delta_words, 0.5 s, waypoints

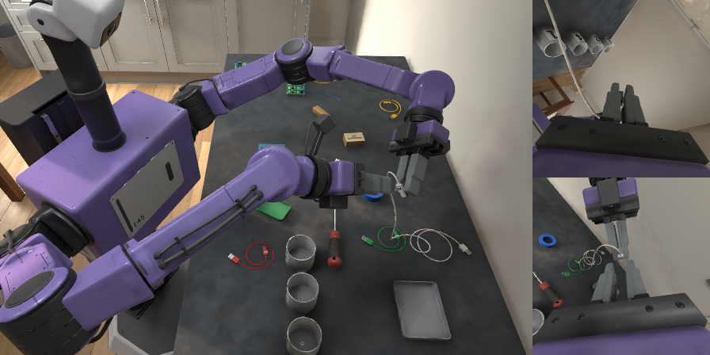R 195 496 413, 88 41 22, 47 -72 -51, 20. L 260 525 432, -32 40 -86, 47 -72 -51, 10. Base. Camera 837, 0 75 66, 100 0 0

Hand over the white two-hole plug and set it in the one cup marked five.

R right 35 down 17 away 8 tipaway 0 L right 0 close 10 B500500500
